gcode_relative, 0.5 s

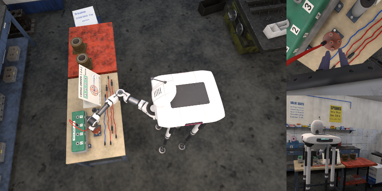R 814 5 177, 12 -8 -99, -58 -81 -1, 27. Base. Camera 352 579 2018, -2 -42 -91, -99 12 -3

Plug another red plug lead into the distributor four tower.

G91 G1 X-31.5 Y24.4 Z-12.8 A8.3 B10.8 C-14.1 S26.5
